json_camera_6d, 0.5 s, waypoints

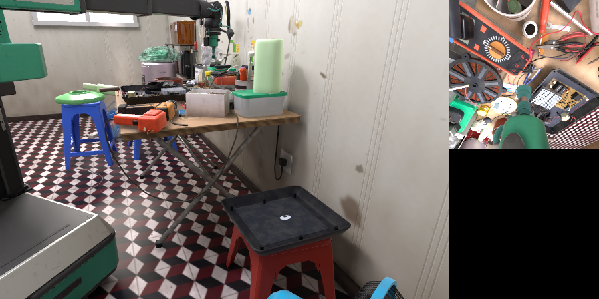R -48 -398 1278, 0 94 35, -41 32 -85, 40. Camera 772, 0 -94 -35
{"arm": {"position": [-0.048, -0.398, 1.278], "rotation": [0.911, 0.143, -0.388, -0.413, 0.316, -0.854], "gripper": 0.040}}

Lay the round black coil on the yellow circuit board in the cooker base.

{"arm": {"position": [0.000, -0.430, 1.401], "rotation": [0.911, 0.145, -0.386, -0.413, 0.318, -0.853], "gripper": 0.040}}
